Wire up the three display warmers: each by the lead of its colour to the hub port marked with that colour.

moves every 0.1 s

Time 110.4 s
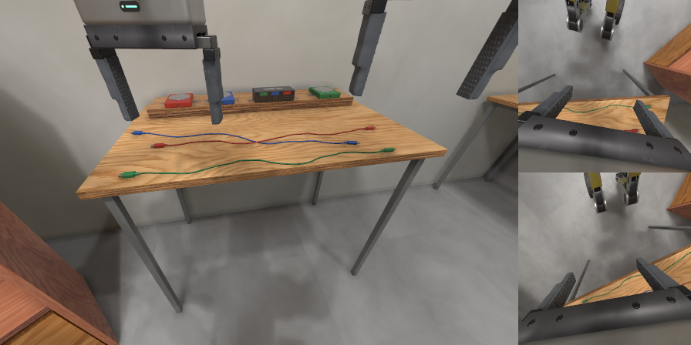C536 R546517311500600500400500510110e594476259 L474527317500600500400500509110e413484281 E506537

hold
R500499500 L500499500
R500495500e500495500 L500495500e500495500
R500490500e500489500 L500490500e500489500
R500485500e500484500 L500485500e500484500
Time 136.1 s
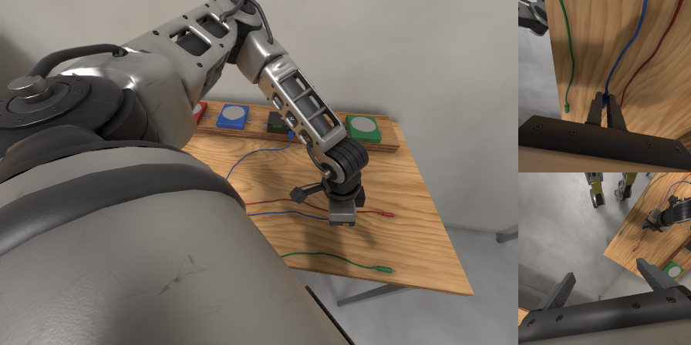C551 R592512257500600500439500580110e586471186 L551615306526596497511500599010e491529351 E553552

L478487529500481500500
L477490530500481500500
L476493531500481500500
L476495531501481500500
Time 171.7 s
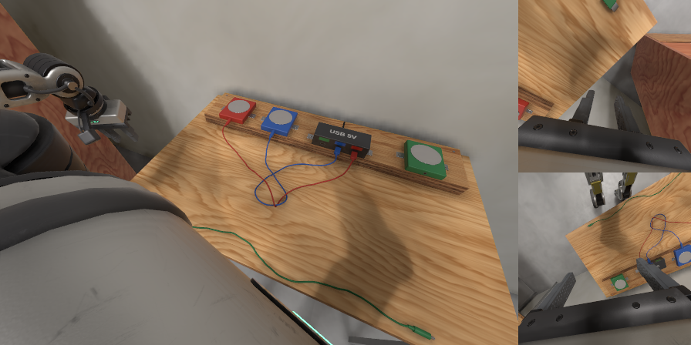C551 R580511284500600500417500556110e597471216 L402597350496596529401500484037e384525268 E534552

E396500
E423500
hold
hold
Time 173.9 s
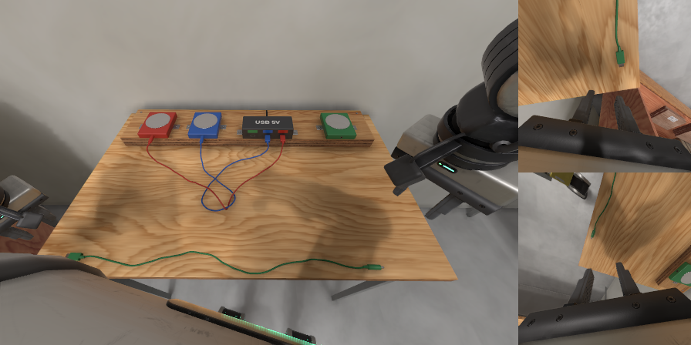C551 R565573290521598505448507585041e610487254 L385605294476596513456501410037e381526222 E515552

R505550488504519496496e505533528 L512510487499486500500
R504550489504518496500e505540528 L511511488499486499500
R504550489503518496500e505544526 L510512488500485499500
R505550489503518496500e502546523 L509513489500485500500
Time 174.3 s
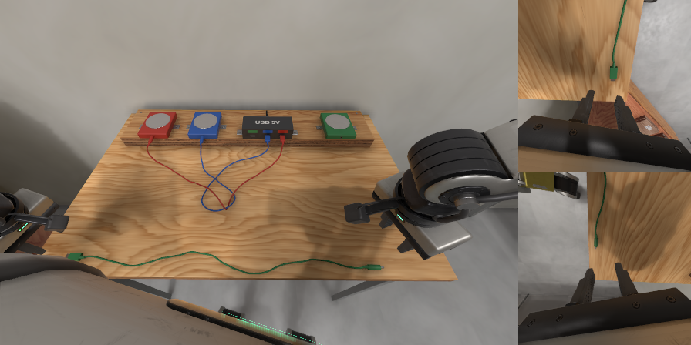C551 R567595285528596503474505596037e612504266 L390610288474596507478501403037e381528223 E515552

R505549488504518496500e501549518 L509514490500486500500
R504544489504516496500e502547512 L508514492499487499500
R503538490503513497500e502542506 L506513494499489499500
R502527493502510498500e500530503 L503509496500492500500
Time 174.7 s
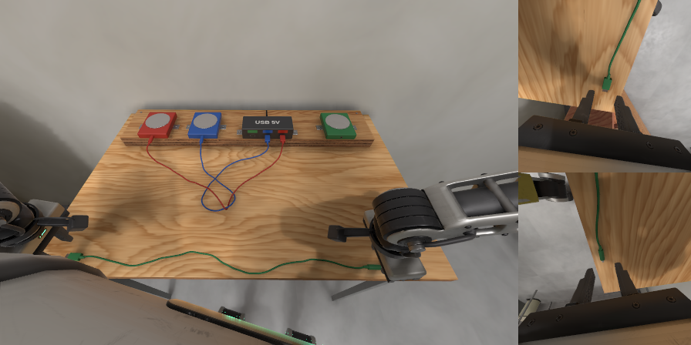C551 R569614280534594501496501600037e612525272 L393616285474597501496500400037e380530226 E515552

R502515495501506499500e501517500 L502506497500495500500
R501506497e500506500
hold
R500500500500500500500
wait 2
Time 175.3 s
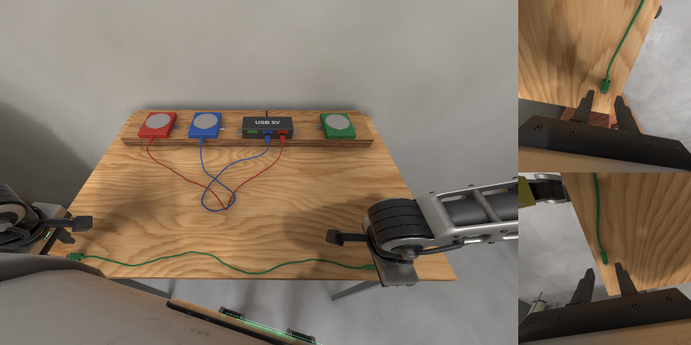C551 R569617279534594500500500600037e612529272 L393617285474597500499500400037e379531227 E515552

R499504501500500500497 L500504500
R499509501500500500495 L500509500
R499515501e498517500 L500514501
R499518501e501522497 L500517501500501500500e496500513
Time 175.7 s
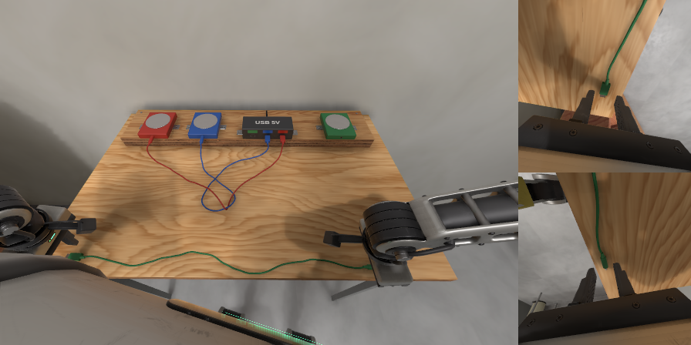C551 R569621280534594500500500600032e612533273 L393621285474597500499500400037e379532229 E515552

R499516501e500518498 L500516501e496497515
R500513501e498511500 L500513500e496497513
R500509500e498505501 L500508499e497497510
R500505500500500500497 L501505499e498496507
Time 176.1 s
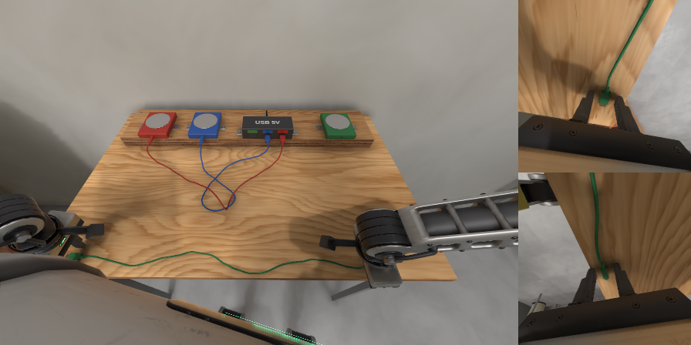C551 R569626280534594500500500600032e611538272 L393626285474597500498500400037e377531235 E515552

Le499497506
R500501500 L500500501
hold
L500500500500500500463
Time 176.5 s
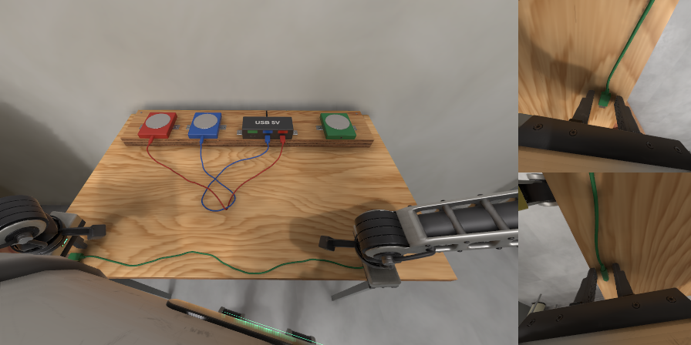C551 R569627280534594500500500600029e611539273 L393627285474597500498500400037e377530236 E515552

hold
hold
hold
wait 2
R500500500500500500494
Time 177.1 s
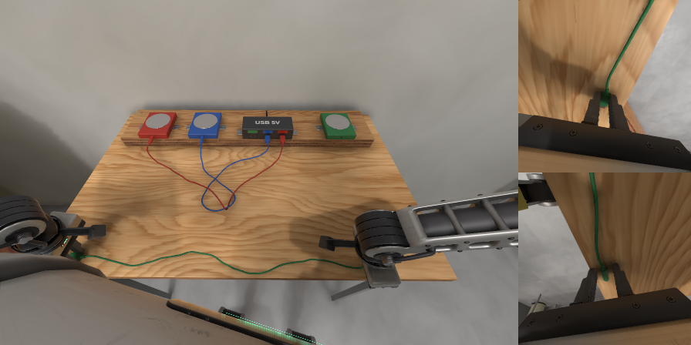C551 R569627280534594500500500600029e611539273 L393627285474597500498500400016e377530236 E515552

R501500500500500500471
hold
hold
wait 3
R500493501500499500500 L501492501500501500500
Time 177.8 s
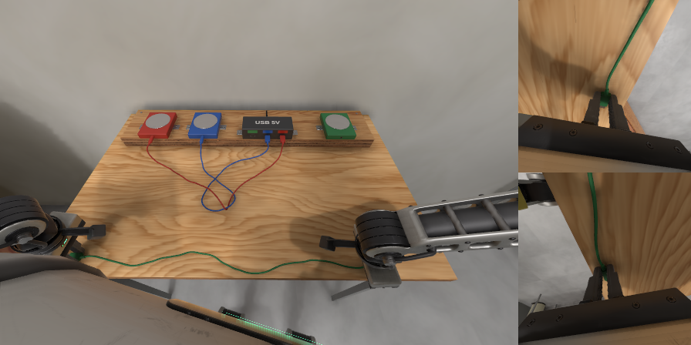C551 R569627280534594500500500600010e611539272 L393627285474597500498500400016e377530236 E515552

R500485503500496500500e501495498 L505482504500504500500e500488499
R502478510500490500500e505481498 L514475512500509500500
R505474519500485500500 L524472522500515500500
R505476526500483500500 L531475528500518500500
